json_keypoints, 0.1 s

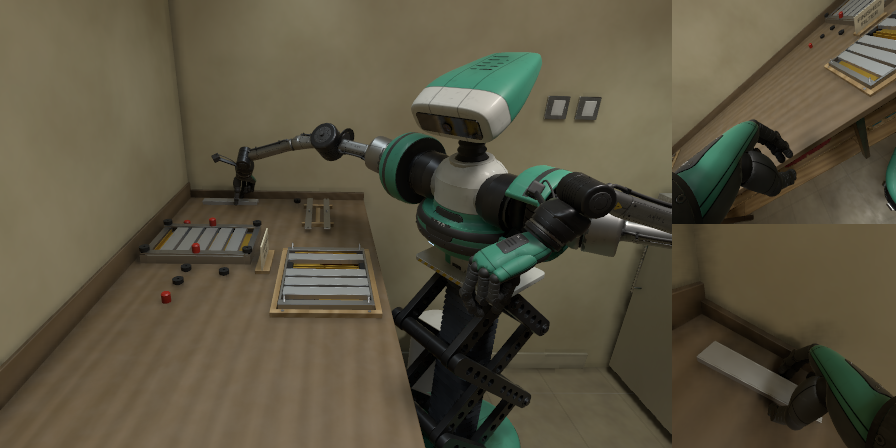R 348 -864 19, 18 -10 -98, -49 -87 0, 47, tips 15 16 124, 24 78 125, 6 78 125, -10 40 66, -21 39 60. L 327 310 195, -1 0 -100, -88 48 1, 16, tips 15 -31 125, 23 -61 126, 7 -62 126, -10 -40 66, -21 -39 59. Base. Camera 847 685 573, -48 -79 -38, -86 51 3
{"right": {"points": [326.6, -852.6, 136.7, 364.1, -835.3, 19.2, 331.5, -893.3, 19.1], "thumb": [14.8, 16.3, 124.5], "index": [23.6, 77.7, 125.5], "middle": [6.2, 78.1, 125.2], "ring": [-10.2, 40.3, 65.9], "little": [-21.1, 39.4, 59.6]}, "left": {"points": [328.6, 309.6, 314.6, 311.7, 318.1, 194.7, 343.0, 301.1, 194.4], "thumb": [15.5, -31.2, 124.8], "index": [23.3, -61.5, 125.7], "middle": [6.7, -62.0, 125.6], "ring": [-10.0, -40.1, 65.8], "little": [-21.5, -39.2, 59.1]}, "base": [0.0, 0.0, 0.000]}

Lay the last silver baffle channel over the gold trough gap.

{"right": {"points": [326.6, -852.7, 134.8, 364.2, -835.3, 17.4, 331.5, -893.5, 17.2], "thumb": [14.9, 16.1, 124.5], "index": [23.5, 77.3, 125.5], "middle": [6.1, 78.4, 125.1], "little": [-20.8, 39.5, 59.7]}, "left": {"points": [328.6, 309.7, 314.5, 311.7, 318.2, 194.6, 343.0, 301.2, 194.3], "thumb": [15.3, -31.4, 125.0], "middle": [6.7, -62.0, 125.7], "ring": [-10.0, -40.0, 65.9], "little": [-21.2, -39.2, 58.5]}, "base": [0.0, -0.1, 0.000]}
